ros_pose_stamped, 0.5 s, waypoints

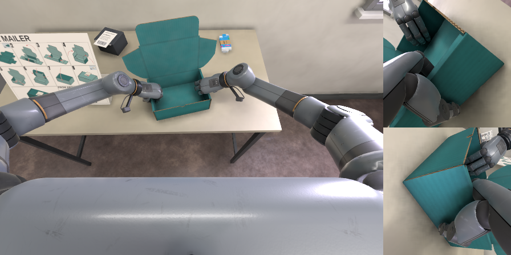R 609 -61 828, 50 17 -85, -24 97 5, 5, tips 17 39 122, 25 60 124, 6 61 125, -14 64 120. L 553 169 827, 27 7 -96, -21 98 1, 5, tips 18 -24 123, 23 -45 123, 6 -45 123, -13 -50 120. Base. Head 0 65. Camera 110 0 1484, 42 0 -91, 0 -100 0
right_pose: {position: {x: 0.6086, y: -0.0610, z: 0.8283}, orientation: {x: -0.109, y: 0.955, z: 0.058, w: 0.268}}
right_gripper: {position: 0.0049}
right_thumb: {thumb_x: 0.0172, thumb_y: 0.0391, thumb_z: 0.1219}
right_index: {index_x: 0.0247, index_y: 0.0601, index_z: 0.1241}
right_middle: {middle_x: 0.0056, middle_y: 0.0610, middle_z: 0.1246}
right_ring: {ring_x: -0.0141, ring_y: 0.0636, ring_z: 0.1201}
left_pose: {position: {x: 0.5533, y: 0.1687, z: 0.8274}, orientation: {x: -0.105, y: 0.984, z: 0.022, w: 0.140}}
left_gripper: {position: 0.0048}
left_thumb: {thumb_x: 0.0179, thumb_y: -0.0240, thumb_z: 0.1232}
left_index: {index_x: 0.0233, index_y: -0.0455, index_z: 0.1232}
left_middle: {middle_x: 0.0056, middle_y: -0.0452, middle_z: 0.1233}
left_ring: {ring_x: -0.0128, ring_y: -0.0498, ring_z: 0.1198}
base: {forward: 0.0000, left: 0.0000, turn_left: 0.000}
head: {pan: -0.001, tilt: 1.141}

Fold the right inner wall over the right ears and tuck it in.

right_pose: {position: {x: 0.6082, y: -0.0623, z: 0.8270}, orientation: {x: -0.109, y: 0.954, z: 0.058, w: 0.271}}
right_gripper: {position: 0.0134}
right_thumb: {thumb_x: 0.0172, thumb_y: 0.0345, thumb_z: 0.1220}
right_index: {index_x: 0.0249, index_y: 0.0650, index_z: 0.1244}
right_middle: {middle_x: 0.0056, middle_y: 0.0659, middle_z: 0.1248}
right_ring: {ring_x: -0.0142, ring_y: 0.0684, ring_z: 0.1201}
left_pose: {position: {x: 0.5534, y: 0.1689, z: 0.8276}, orientation: {x: -0.104, y: 0.984, z: 0.022, w: 0.141}}
left_gripper: {position: 0.0120}
left_thumb: {thumb_x: 0.0179, thumb_y: -0.0191, thumb_z: 0.1234}
left_index: {index_x: 0.0234, index_y: -0.0509, index_z: 0.1243}
left_middle: {middle_x: 0.0056, middle_y: -0.0507, middle_z: 0.1235}
left_ring: {ring_x: -0.0129, ring_y: -0.0546, ring_z: 0.1198}
base: {forward: 0.0000, left: 0.0000, turn_left: -0.001}
